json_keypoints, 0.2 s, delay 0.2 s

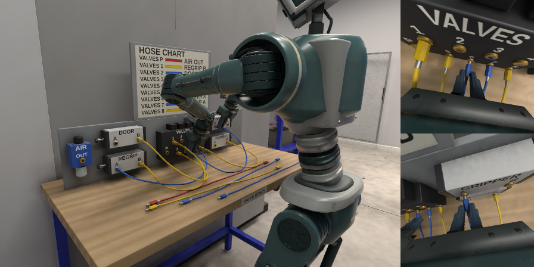R 578 -222 168, 49 0 -87, 0 -100 0, 13. L 574 -12 69, 49 0 -87, 0 -100 0, 13. Base. Camera -284 721 397, 72 -66 -21, -68 -73 1
{"right": {"points": [518.9, -222.4, 272.2, 578.1, -206.0, 167.8, 578.0, -238.7, 167.7]}, "left": {"points": [515.7, -12.6, 173.9, 574.5, -28.9, 69.3, 574.4, 3.9, 69.3]}, "base": [0.0, 0.0, 0.000]}

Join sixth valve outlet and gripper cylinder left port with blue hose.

{"right": {"points": [524.7, -222.2, 271.9, 584.3, -212.2, 167.7, 584.2, -232.2, 167.7]}, "left": {"points": [521.9, -11.9, 174.5, 581.4, -22.2, 70.3, 581.4, -2.2, 70.2]}, "base": [0.1, 0.0, 0.000]}
